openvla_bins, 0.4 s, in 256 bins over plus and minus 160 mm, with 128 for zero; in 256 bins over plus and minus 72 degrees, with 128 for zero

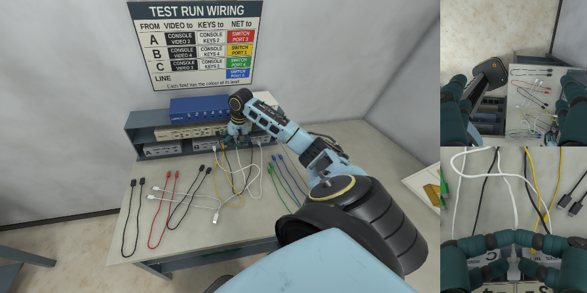R 70 -8 713, 0 69 73, -99 8 -7, 0, tips 19 -5 109, 19 6 109, -19 13 107, -19 -13 107. L -494 -19 122, 0 71 71, -22 -69 69, 112, tips 19 66 131, 19 -66 131, -19 -66 131, -19 66 131. Base. Head -38 45. Camera 647, 0 -71 -71

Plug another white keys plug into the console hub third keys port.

118 120 154 128 127 127 0 128 128 128 128 128 128 128 128 128 128 128 128 127 128 128 128 128 128 255 128 128 128 128 128 128 128 128 128 128 128 128 128 128 128 128 128
